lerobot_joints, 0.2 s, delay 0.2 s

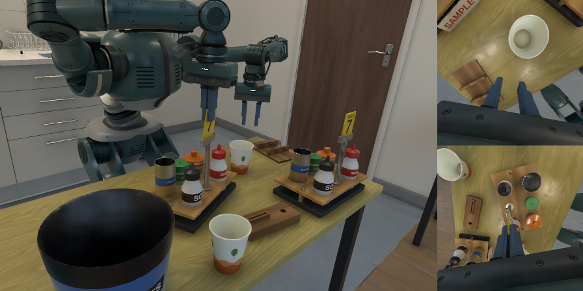R joints 120 31 -106 88 -63 91 -52, 479 -136 960, -1 1 -100, -96 -28 1, 2. L joints 103 46 -95 119 100 -89 17, 382 159 863, 0 0 -100, -83 -56 0, 29. Torso joints 245. Base. Camera 941 -614 1155, -62 69 -37, 73 68 5
{"right_j1.pos": 120.2, "right_j2.pos": 30.7, "right_j3.pos": -106.2, "right_j4.pos": 88.4, "right_j5.pos": -63.5, "right_j6.pos": 91.0, "right_j7.pos": -52.3, "right_grip.pos": 2, "left_j1.pos": 103.2, "left_j2.pos": 46.3, "left_j3.pos": -95.3, "left_j4.pos": 119.2, "left_j5.pos": 100.1, "left_j6.pos": -89.4, "left_j7.pos": 16.7, "left_grip.pos": 26, "t1.pos": 244.7, "forward.pos": 0.0, "left.pos": 0.0, "turn_left.pos": 0.0}

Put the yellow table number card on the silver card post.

{"right_j1.pos": 120.2, "right_j2.pos": 30.7, "right_j3.pos": -106.2, "right_j4.pos": 88.5, "right_j5.pos": -63.5, "right_j6.pos": 91.0, "right_j7.pos": -52.3, "right_grip.pos": 16, "left_j1.pos": 103.2, "left_j2.pos": 46.3, "left_j3.pos": -95.3, "left_j4.pos": 119.2, "left_j5.pos": 100.1, "left_j6.pos": -89.4, "left_j7.pos": 16.7, "left_grip.pos": 26, "t1.pos": 244.7, "forward.pos": 0.0, "left.pos": -0.2, "turn_left.pos": 0.0}
